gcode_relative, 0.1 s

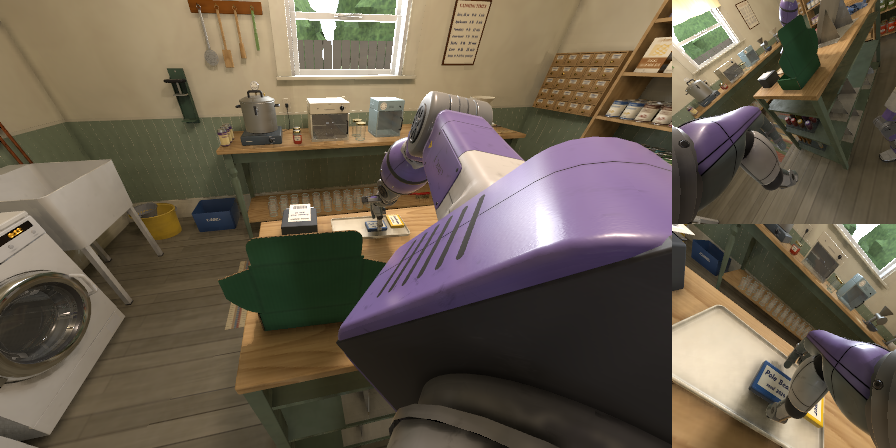R 385 -713 913, -7 -6 -100, 68 -73 0, 41, tips 15 8 124, 15 85 125, 6 44 74, -10 40 66. L 478 239 1036, -5 -9 -99, -16 98 -8, 22, tips 15 -21 124, 15 -73 125, 7 -43 74, -10 -40 66. Base. Head -54 36. Camera 111 -71 1389, 47 -66 -58, -81 -58 0

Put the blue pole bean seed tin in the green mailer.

T1 G91 G1 X0.0 Y-0.1 Z-5.1 A0.0 B0.0 C0.0 S41.4
T2 G91 G1 X0.0 Y0.0 Z0.0 A0.0 B0.0 C0.0 S21.7
